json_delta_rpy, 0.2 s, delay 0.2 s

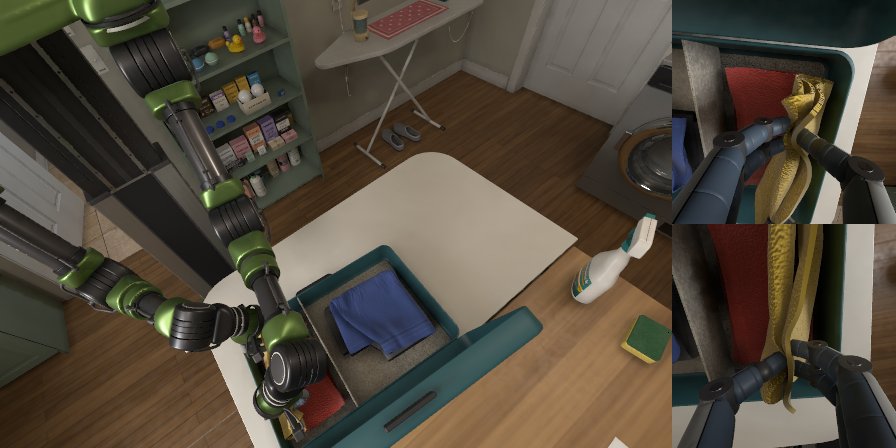R 528 71 121, 4 1 -100, -12 -99 -1, 0, tips 0 -5 142, 12 12 145, -12 12 144. L 678 52 122, -3 2 -100, -12 -99 -2, 4, tips 0 19 144, 12 -1 146, -12 -3 146. Base. Camera 872 154 895, -53 27 -81, 60 79 -13

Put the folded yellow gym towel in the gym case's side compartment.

{"right": {"position": {"x": 1.6, "y": 10.6, "z": -9.2}, "rotation": {"roll": 0.9, "pitch": -0.2, "yaw": 0.0}}, "left": {"position": {"x": 1.6, "y": 10.6, "z": -8.5}, "rotation": {"roll": 0.8, "pitch": -0.1, "yaw": 0.0}, "grip": 0.00}}
